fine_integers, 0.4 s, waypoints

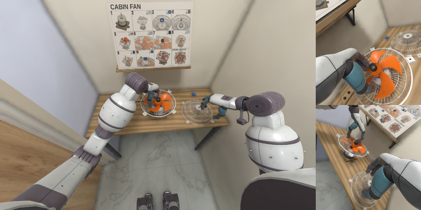R 470 -341 226, 13 0 -99, 86 50 11, 60, tips 21 18 153, 34 98 154, 9 99 155. L 631 -17 183, 0 0 -100, -87 50 1, 60, tips 21 -19 153, 32 -101 155, 9 -97 154. Base. Head -5 51. Camera 143 -5 731, 62 -6 -78, -9 -100 0
47037,-34079,22634,15160,26132,972,6038,2125,1753,15349,3413,9781,15442,859,9882,15475,63143,-1659,18346,15700,-27191,-103,5986,2108,-1858,15328,3204,-10069,15466,913,-9699,15438,0,0,0,-900,8943

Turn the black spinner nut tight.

46964,-34200,22637,15158,26132,1006,6045,2132,1692,15352,3411,9800,15444,855,9887,15470,62954,-3280,18352,15641,-27258,-132,6006,2093,-1908,15325,3432,-9885,15510,835,-9689,15439,-18,-48,-9,-890,8943
